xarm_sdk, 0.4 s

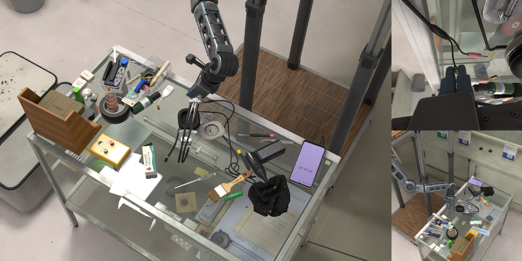R 142 558 31, 49 11 -87, -21 98 0, 7. Camera -490 1466 1495, 31 -45 -84, -84 -54 -2
arm.set_servo_cartesian([141.5, 558.2, 31.4, 179.9, 30.1, -168.0])
arm.set_gripper_position(60)

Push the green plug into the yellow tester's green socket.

arm.set_servo_cartesian([153.2, 547.8, 65.1, 180.2, 17.6, -167.8])
arm.set_gripper_position(0)
